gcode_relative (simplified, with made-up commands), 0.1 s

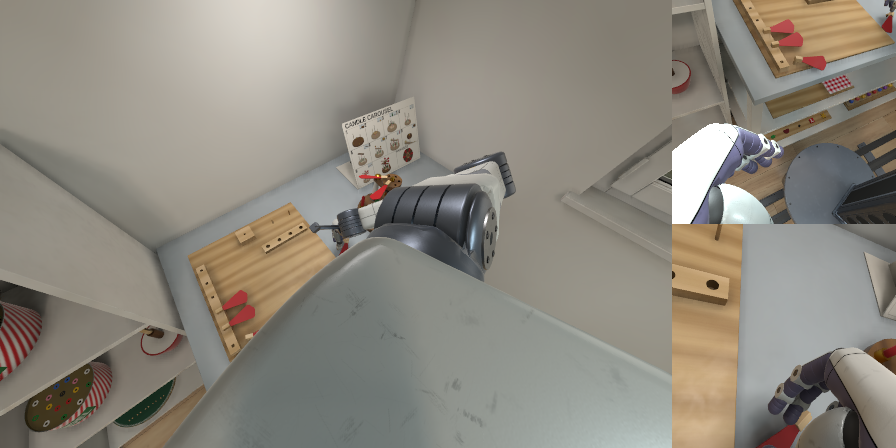R 303 -420 833, -7 19 -98, 62 -76 -19, 24, tips 15 27 125, 24 67 126, 6 67 125, -10 40 66, -21 39 60. L 151 333 1036, -57 -37 -74, -79 49 37, 96, tips 15 12 123, 21 -106 124, 4 -106 125, -13 -107 122, -28 -104 102. Base. Head -58 55. Camera 88 -61 1550, 30 -49 -82, -85 -53 0

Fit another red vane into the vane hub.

T1 G91 G1 X-1.0 Y-3.0 Z1.7 A1.3 B0.2 C-8.1 S24.3
